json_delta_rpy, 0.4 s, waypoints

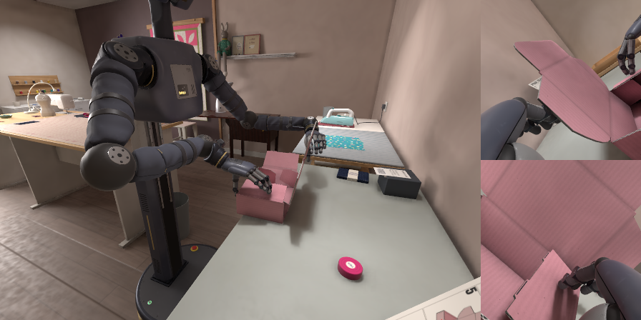R 417 -90 947, 31 5 -95, 94 15 31, 96, tips 15 -10 122, 21 96 127, 4 106 126, -12 107 121, -28 104 102. L 569 209 989, 15 -59 -79, -19 77 -61, 96, tips 15 12 123, 22 -104 125, 4 -106 126, -13 -107 121, -28 -105 102. Base. Camera 637 -700 1316, -37 85 -37, 92 39 -1

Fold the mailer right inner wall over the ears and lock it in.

{"right": {"position": {"x": -0.1, "y": -0.7, "z": -2.1}, "rotation": {"roll": -0.1, "pitch": 0.4, "yaw": -0.2}, "grip": 0.86, "thumb": {"thumb_x": 1.9, "thumb_y": 3.2, "thumb_z": 1.1}, "index": {"index_x": 0.0, "index_y": -2.0, "index_z": 0.0}, "middle": {"middle_x": 0.0, "middle_y": -0.1, "middle_z": 0.1}, "ring": {"ring_x": 0.0, "ring_y": -0.1, "ring_z": -0.4}, "little": {"little_x": 0.0, "little_y": 0.2, "little_z": 0.0}}, "left": {"position": {"x": -26.0, "y": -0.2, "z": -2.0}, "rotation": {"roll": -2.1, "pitch": -0.7, "yaw": -5.0}, "thumb": {"thumb_x": 0.0, "thumb_y": 0.1, "thumb_z": 0.5}, "index": {"index_x": 0.1, "index_y": -0.9, "index_z": 0.0}, "middle": {"middle_x": 0.0, "middle_y": 0.3, "middle_z": 0.3}, "ring": {"ring_x": 0.0, "ring_y": -0.1, "ring_z": 0.0}, "little": {"little_x": 0.5, "little_y": 0.4, "little_z": 0.8}}, "base": {"forward": 0.0, "left": 0.0, "turn_left": 0.1}}
